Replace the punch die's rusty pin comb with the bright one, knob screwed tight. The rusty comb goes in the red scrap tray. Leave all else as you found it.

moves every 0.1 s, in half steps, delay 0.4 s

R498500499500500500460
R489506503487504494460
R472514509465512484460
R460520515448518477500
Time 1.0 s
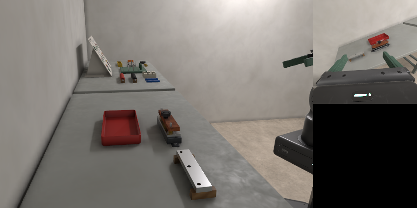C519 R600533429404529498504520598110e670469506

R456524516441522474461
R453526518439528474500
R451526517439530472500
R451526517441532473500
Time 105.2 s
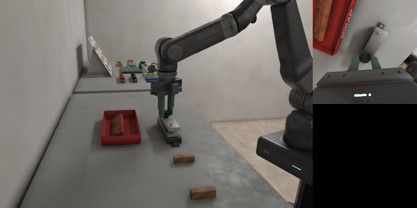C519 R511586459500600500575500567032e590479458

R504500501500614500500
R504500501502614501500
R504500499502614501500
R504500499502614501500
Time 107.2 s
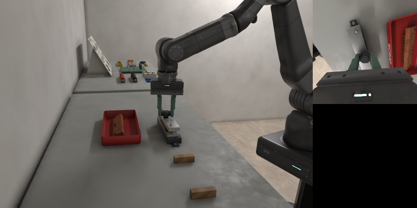C519 R511586459499600500402499522032e590479458

R504498499500542500500
hold
R504498501500502500500
hold
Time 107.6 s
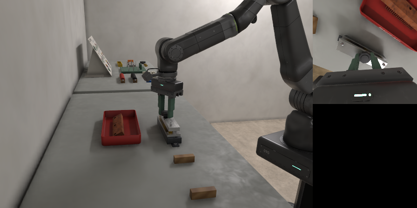C519 R511586459499600500439500579032e590479458

R500500500
hold
hold
R502498499
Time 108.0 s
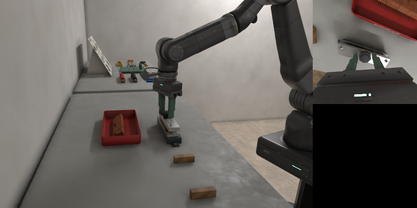C519 R511586459500600500444500583043e590479458

R502498499500492500500
R502498499500456500500
R502498501500418500500
R502498501500400500500
R502498501500396500500
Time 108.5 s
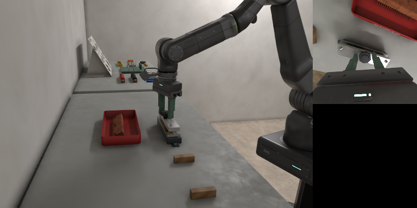C519 R511586459500600500442500582043e590479458

R502498501500396500500
R502498499500396500500
R502498499500394500500
R502500501500394500500
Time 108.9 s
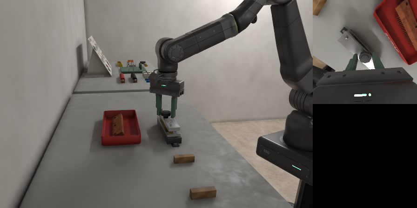C519 R511586459500600500404500527043e590479458

R502500501501396498500
R502498501501396498500
R502498499498396499500
R502498501498396499500
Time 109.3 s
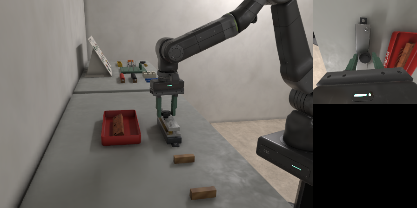C519 R511586459499600500413500451043e590479458

R502498501500396500500
R502498501500394500500
R502498499500394500500
R502498499500396500500
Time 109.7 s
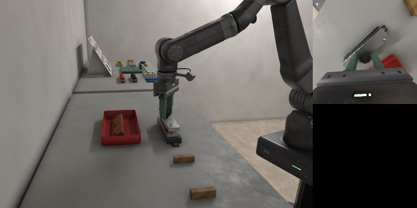C519 R511586459500600500473500404043e590479458

R502500499500396500500
R502500501500396500500
R502498501500396500500
R502498501498394499500
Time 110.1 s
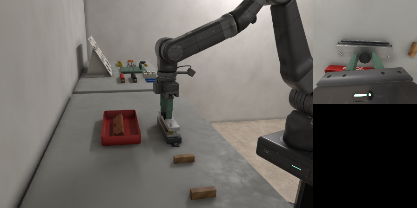C519 R511586459500600500549500413043e590479458

R502498501498394499500
R502498501499396502500
R502498499499396502500
R502498499500402500500
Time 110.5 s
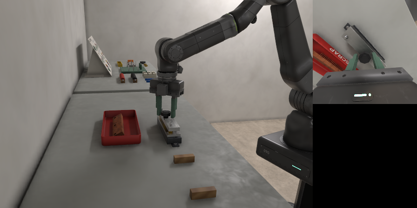C519 R511586459500600500596500473043e590479458

R502498501500438500500
R502498501
hold
R502500499500500500477
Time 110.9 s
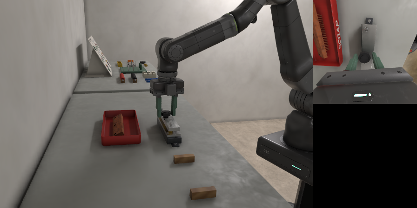C519 R511586459500600500588500548043e590479458

hold
hold
R502498501
hold
hold
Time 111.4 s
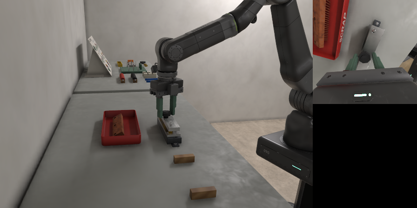C519 R511586459500600500583500556043e590479458

R502498501500508500500
R502498501500544500500
R502498501500584500500
R502498501500602500500
R504498501500604500500
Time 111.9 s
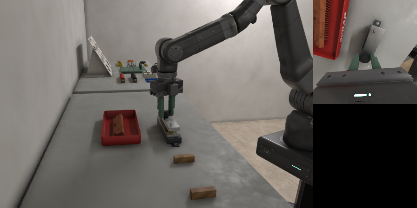C519 R511586459500600500583500556032e590479458

R504498501502604501500
R504498501502606501500
R504498501500606500500
R504498501501604498500
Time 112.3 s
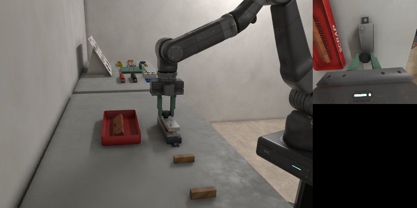C519 R511586459500600499600500498032e590479458

R504498501501604498500
R504498501501606498500
R504498501501606498500
R504498501501604498500
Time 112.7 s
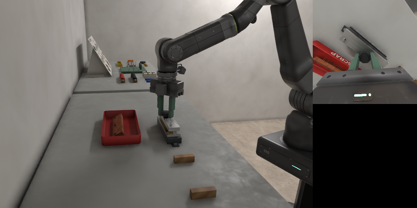C519 R511586459500600499569500428032e590479458

R504498499501604498500
R504498499501606498500
R504498499501606498500
R504498499501606498500
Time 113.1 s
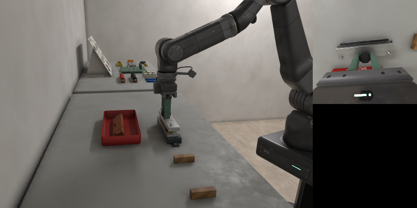C519 R511586459499600499498499400032e590479458

R504498499501604498500
R504498499501604498500
R504498499501606498500
R504498499501606498500
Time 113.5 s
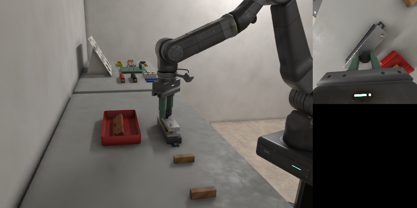C519 R511586459499600500427499431032e590479458

R504498499501604498500
R502498499501602498500
R502498499500586500500
R502498499500566500500
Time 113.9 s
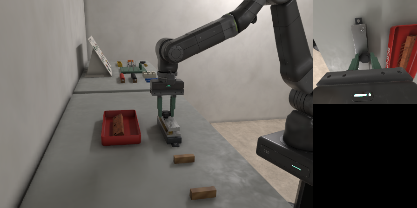C519 R511586459499600500400499503032e590479458

R502498499500540500500
hold
hold
R504498499500506500522
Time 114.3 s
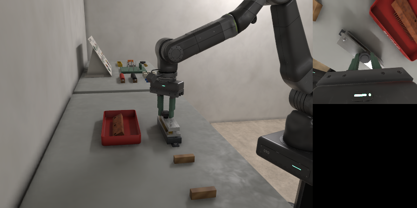C519 R511586459500600500422500563033e590479458

hold
hold
hold
R502498501
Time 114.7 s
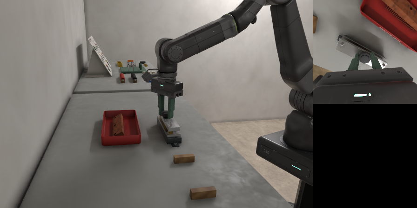C519 R511586459500600500429500571034e590479458

hold
R502494501
R502472501499500502500
R504446499498498506500
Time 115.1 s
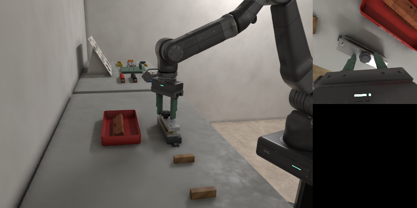C519 R511586459500600500430500572056e590479458

R516428501500494523500
R529424502498490541500
R535428502498488549500
R533440501501490548500
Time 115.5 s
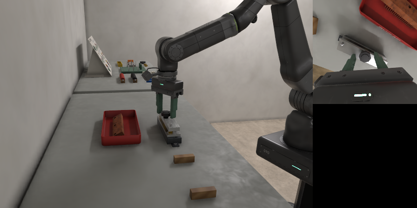C519 R511583459499600500431500572056e593477458

R523460500500494535500
R515478500500496521500
R504492499
hold
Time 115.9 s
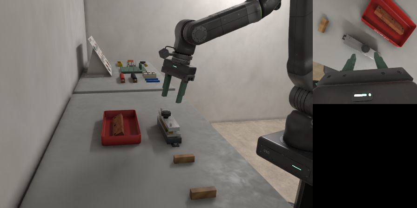C519 R517567459470595498429479567056e618467462

hold
hold
hold
R502498501
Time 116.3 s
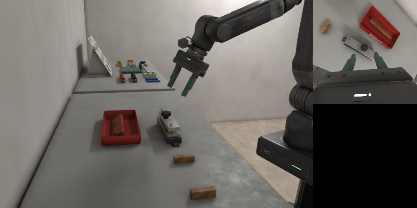C519 R519563459457590497431470565056e625465464

hold
R501498502
hold
hold
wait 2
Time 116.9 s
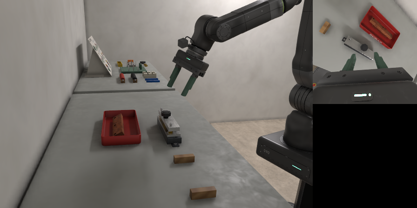C519 R519563460458591497431470565056e625465464

hold
hold
hold
hold
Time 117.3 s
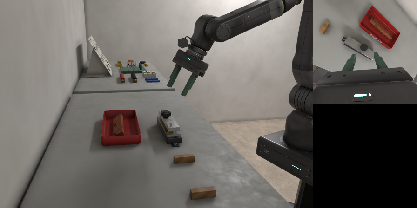C519 R519563460458591497431470565056e625465464

hold
hold
hold
hold
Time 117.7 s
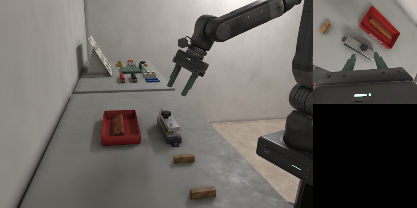C519 R519563460458591497431470565056e625465464

done
